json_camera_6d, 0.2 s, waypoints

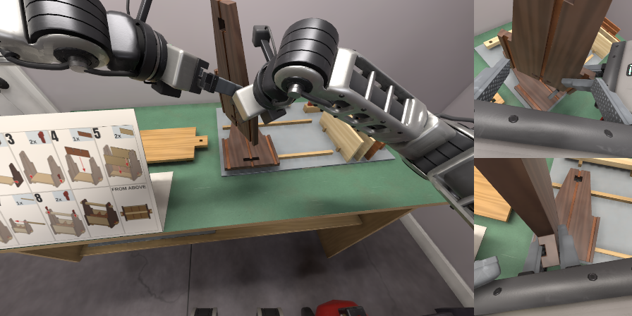R 26 -107 402, -25 2 97, 86 -46 23, 15. L -43 -153 344, 60 -9 80, 71 52 -47, 109. Base. Head 0 49. Camera 459, 0 -66 -75
{"right": {"position": [0.026, -0.107, 0.402], "rotation": [-0.454, -0.886, -0.094, 0.856, -0.464, 0.229], "gripper": 0.015}, "left": {"position": [-0.043, -0.153, 0.344], "rotation": [0.373, -0.846, -0.381, 0.709, 0.525, -0.470], "gripper": 0.109}, "base": [0.000, 0.000, 0.000], "head": [0.000, 0.851]}

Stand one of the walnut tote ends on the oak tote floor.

{"right": {"position": [0.025, -0.109, 0.400], "rotation": [-0.448, -0.889, -0.093, 0.859, -0.457, 0.230], "gripper": 0.000}, "left": {"position": [-0.039, -0.150, 0.345], "rotation": [0.383, -0.842, -0.380, 0.708, 0.532, -0.464], "gripper": 0.110}, "base": [0.001, 0.000, 0.012], "head": [0.000, 0.851]}
